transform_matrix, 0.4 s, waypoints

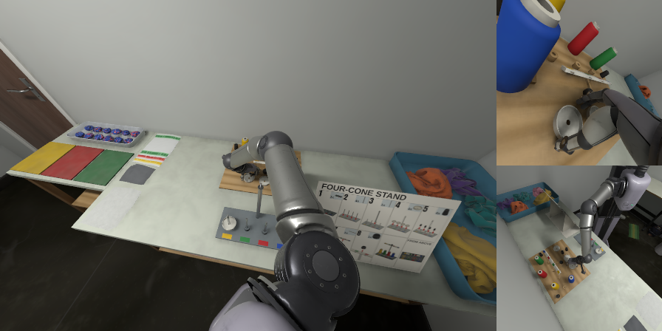R 476 -441 28, 0 0 -100, -27 -96 0, 68, tips 13 -1 104, 20 79 106, 5 80 105, -8 34 55. Base. Head -45 49. Camera 106 -58 717, 46 -47 -75, -71 -70 0
matrix: 0.963 -0.269 -0.001 0.476 -0.269 -0.963 0.000 -0.441 -0.001 0.001 -1.000 0.028; gripper: 0.068; thumb: 0.013 -0.001 0.104; index: 0.020 0.079 0.106; middle: 0.005 0.080 0.105; ring: -0.008 0.034 0.055
base: 0.000 0.000 0.000
head: -0.791 0.849

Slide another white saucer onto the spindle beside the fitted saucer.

matrix: 0.963 -0.269 0.001 0.476 -0.269 -0.963 0.000 -0.441 0.001 0.000 -1.000 0.019; gripper: 0.066; thumb: 0.013 0.001 0.104; index: 0.020 0.079 0.105; middle: 0.005 0.078 0.105
